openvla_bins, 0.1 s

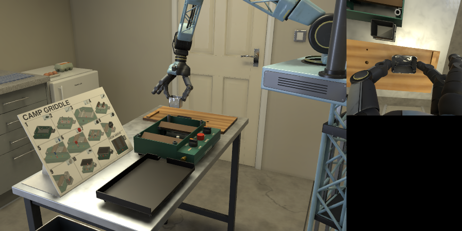R 15 -102 1706, -13 99 11, -92 -16 35, 62, tips 0 -44 176, 30 114 165, 0 42 178, -30 114 165. Base. Camera 611, -1 -94 -33

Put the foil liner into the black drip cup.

134 132 109 128 131 129 80 128 128 128 128 128 128 128 128 128 128 128 128 128 128 128
